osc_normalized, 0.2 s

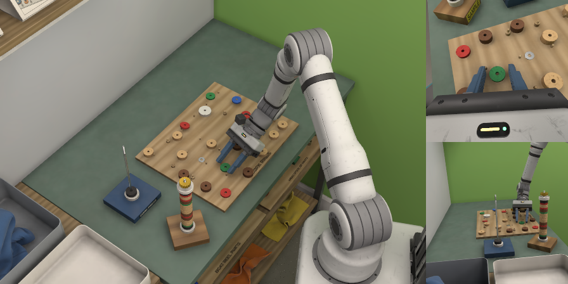R 413 -321 829, 49 58 -65, 77 -64 1, 43. Base. Camera 242 740 2175, 13 -64 -76, -98 -20 0

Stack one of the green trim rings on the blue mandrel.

[0.000, 0.000, 0.000, 0.000, 0.000, 0.000, 0.95, 0.000, 0.000, 0.000]
